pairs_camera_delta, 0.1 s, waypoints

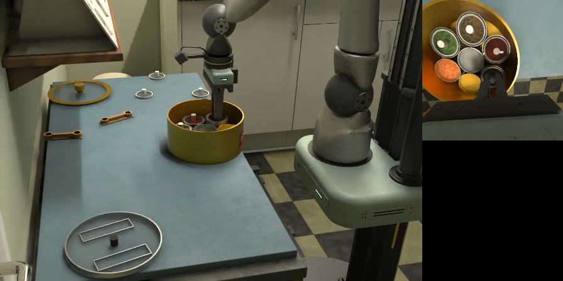R 14 -70 1273, -2 88 48, -22 -47 85, 11. Base. Camera 1452, 2 -88 -48

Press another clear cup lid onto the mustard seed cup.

position x=+0 y=+0 z=+0 grip=-11 | base forward=+0 left=+1 turn_left=+0.0
